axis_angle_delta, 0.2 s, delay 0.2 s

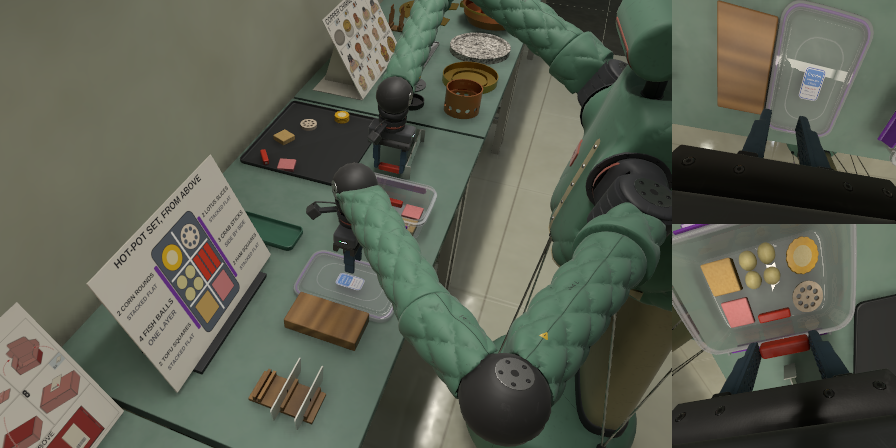R 598 -49 948, 0 -1 -100, 99 -13 0, 59. L 603 333 962, 0 -1 -100, -14 -99 1, 31. Base. Camera 408 1195 1863, 19 -72 -67, -97 -26 0

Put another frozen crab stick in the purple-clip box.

right position: -1.3 3.2 -1.2; rotation: 0.97 0.13 0.21 0.3; gripper: 5.5
left position: 0.0 0.0 0.0
base: 0.0 0.0 0.0
